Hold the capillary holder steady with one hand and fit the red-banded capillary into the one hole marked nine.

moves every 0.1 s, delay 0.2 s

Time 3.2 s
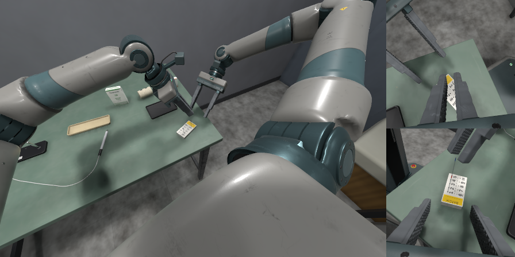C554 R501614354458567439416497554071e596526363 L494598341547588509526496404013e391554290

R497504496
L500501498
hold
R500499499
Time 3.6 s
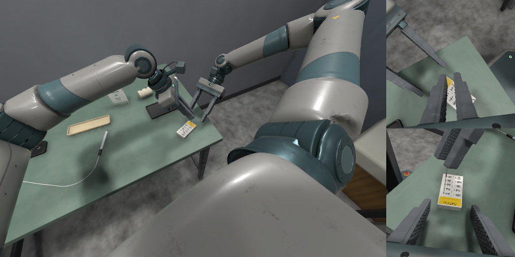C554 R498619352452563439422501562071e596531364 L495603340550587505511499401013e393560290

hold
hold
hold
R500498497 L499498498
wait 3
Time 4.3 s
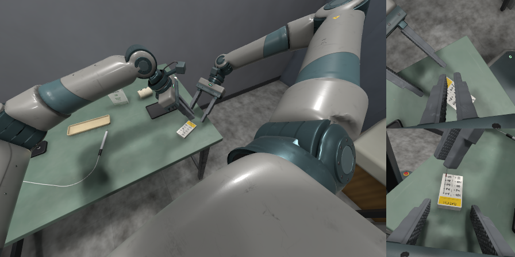C554 R498619352452563439422500562071e596531364 L495603340550587505511499401013e393560290

hold
R498501497 L501501498
R497504494 L501504498
R493509490 L501509497
R491513486 L500512498
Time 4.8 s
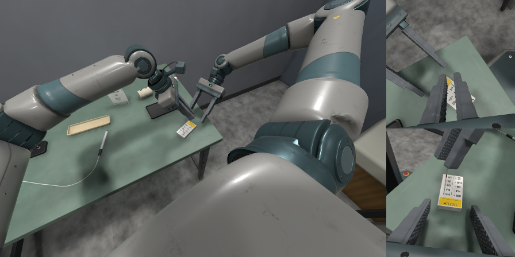C554 R498620351452563440422500563071e596531364 L495604340550587505511499401013e392560290

R489513485 L500516499
R489511486500500501500 L500517499
R491506488 L500515498
R494503491 L500510498
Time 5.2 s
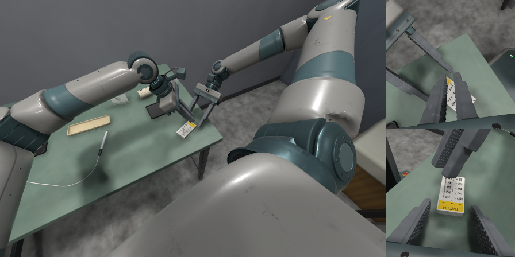C554 R494624347452563439422501562071e593531366 L495608340550587505511499401013e392562290

hold
L500501499
hold
R500499499500500500460
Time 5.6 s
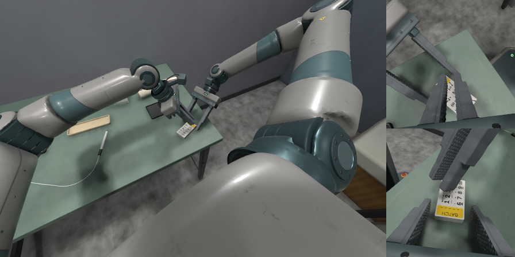C554 R492626345451563439422500562071e591532367 L495612340550587505511499401013e392565289

R500499499500500500460
R500499499500500500460
R500499499500500500490
R500499499500500500490
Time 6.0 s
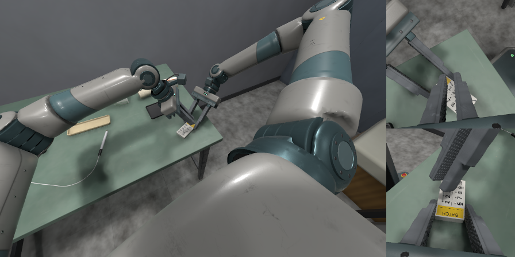C554 R492626345451563439422500562049e591532367 L495612340550587505511499401013e392565289

R500499499500500500490
hold
hold
hold
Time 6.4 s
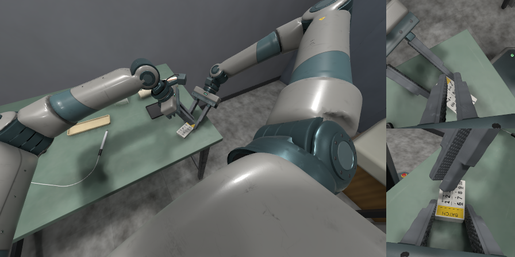C554 R492626345451563439422500562049e591532367 L495612340550587505511499401013e392565289

hold
L500504499
L500509499
L500511499
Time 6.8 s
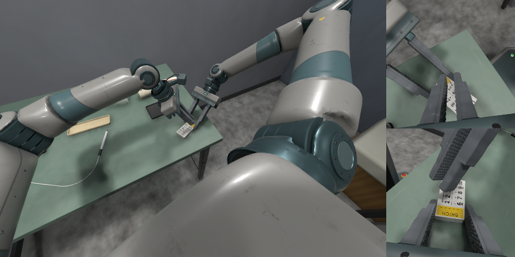C554 R492626345451563439422500562049e591532367 L495612340550587505511499401013e392565289

L499509499
L499505499
hold
hold
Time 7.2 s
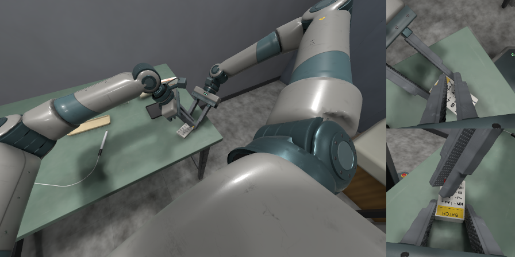C554 R492626345451563439422500562049e591532367 L495615340550587505511499401013e393568289

L500499499501500500487
hold
hold
hold
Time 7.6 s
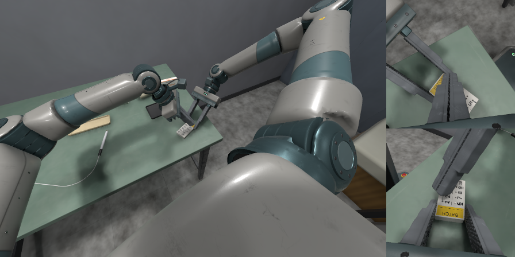C554 R492626345451563439422500562049e591532367 L495616340550587505511500401001e392568289

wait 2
L500496499
L500494499
L500490499
L500488498
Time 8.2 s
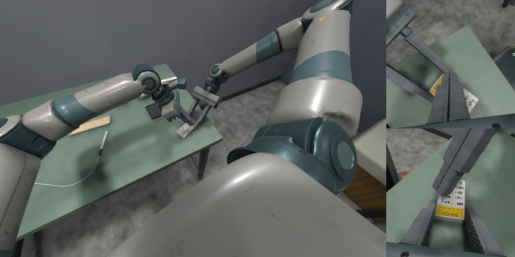C554 R492626345451563439422500562049e591532367 L495616340550587505511500401001e392568289

L499487498e499490501
L496487497
L488489495
L481492492
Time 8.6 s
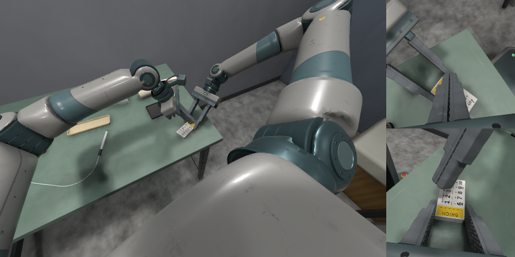C554 R492626345451563439422500562049e591532367 L495612340550587506511500401001e392566289

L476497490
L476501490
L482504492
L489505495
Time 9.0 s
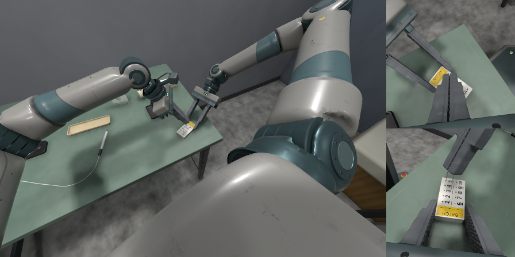C554 R492626345451563439422500562049e591532367 L489610338550587506511500401001e387564286

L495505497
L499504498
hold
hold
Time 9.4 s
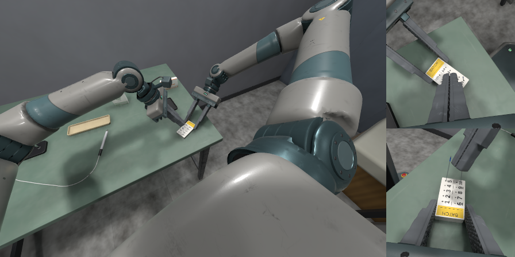C554 R492626345451563439422500562049e591532367 L485612337550587506511500401001e384565283

hold
L500497499500500495500
L500494499501500491500
L500492499501499487500
L500493498501500487500
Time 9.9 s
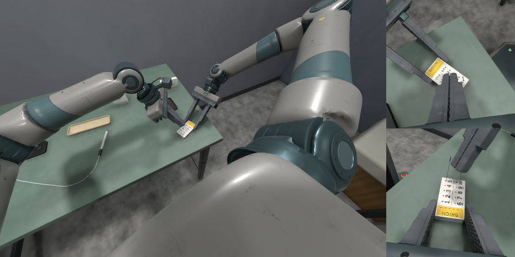C554 R492626345451563439422500562049e591532367 L485612336551586505511500401001e383566283

L501499498501500491500
L500505498
L501505499500500498500
hold
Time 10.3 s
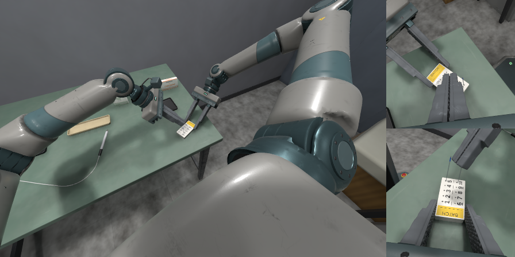C554 R492626345451563439422500562049e591532367 L485610336562578506511499401001e380574278

hold
hold
L500500499
L499501499
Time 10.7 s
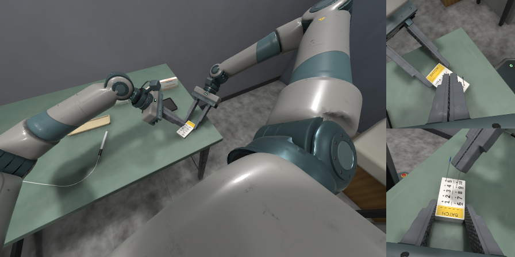C554 R492626345451563439422500562049e591532367 L485612336564577506511499401001e379576277

hold
L500501498
L500502498
L500503499
L500504499
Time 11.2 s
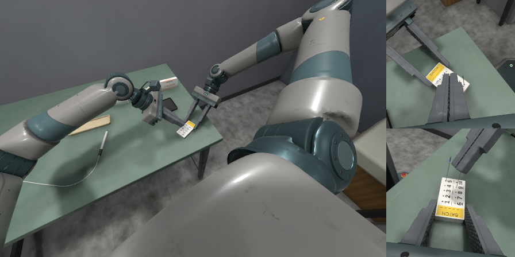C554 R492626345451563439422500562049e591532367 L485612337564577506511499401001e379576277

L500504499
L500505498
L500505499
L500504499
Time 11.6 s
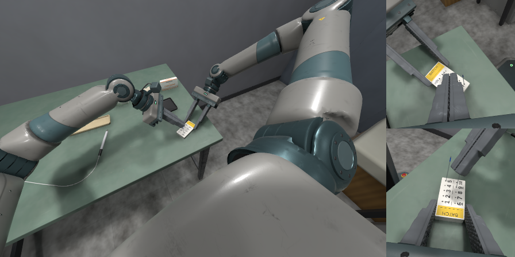C554 R492626345451563439422500562049e591532367 L485614336564577506511499401001e380577277

L500503499
hold
hold
hold
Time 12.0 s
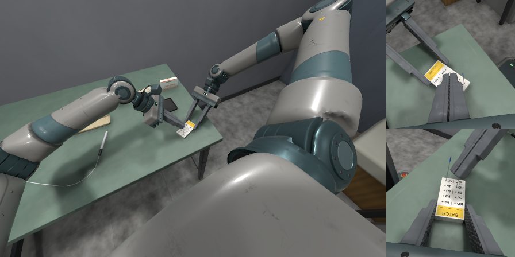C554 R492626345451563439422500562049e591532367 L485616337564577506511499401001e380578277

hold
L500499498500500500513
hold
hold
L500499499
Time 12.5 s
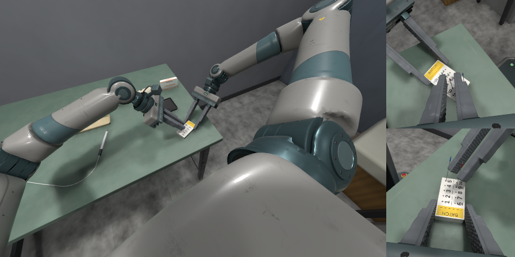C554 R492626345451563439422500562049e591532367 L485616336564577506511499401013e380579277

R500499498500500499521 L500498499
L500495499
R501499499 L500489499
R502498500 L500480499e499485504
R504496503 L500472499
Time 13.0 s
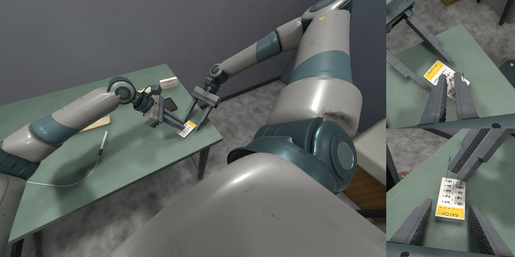C554 R492626345452563439422501562070e590532367 L485616336564577506511499401013e380578277

R509489510 L500466498
R515482518 L500464498
R521471526 L500465498
R524464528 L500468499
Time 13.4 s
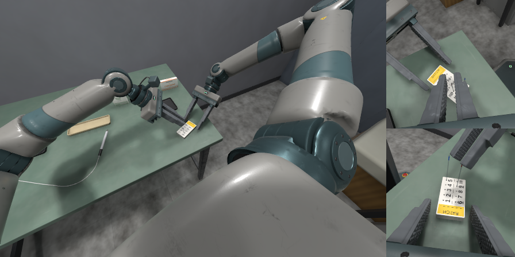C554 R493625345452563439422501562070e592531367 L485609337564577506511499401013e379572278

R521464525 L500474499
R516470518 L500481499
R510481510 L500489499
hold
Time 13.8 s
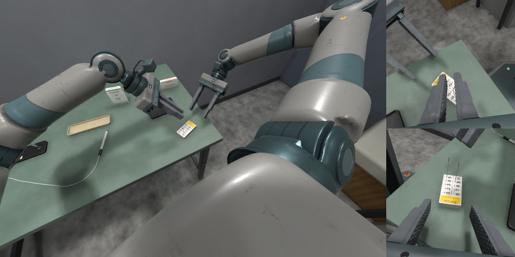C554 R501614356451563439422500563070e600531361 L485596336563577506511499401013e379566280

hold
hold
hold
hold
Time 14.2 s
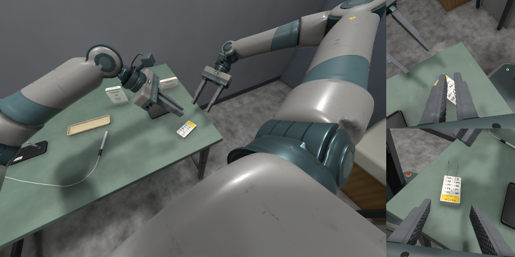C554 R504609359452563439422501562070e602531360 L485594337564577506511499401013e379564280

hold
hold
hold
hold
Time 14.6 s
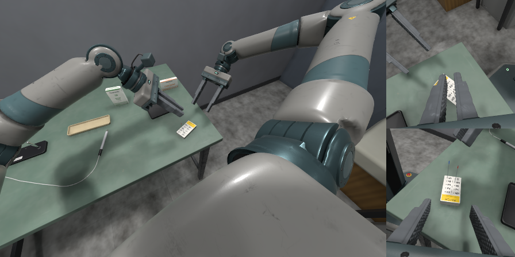C554 R504609359452563439422501562070e602531360 L485594337564577506511499401013e379564280

hold
hold
hold
hold
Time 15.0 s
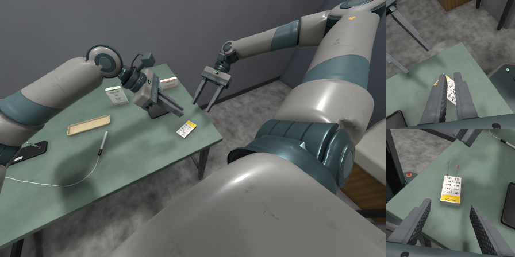C554 R504609359452563439422501562070e602531360 L485594337564577506511499401013e379564280

done
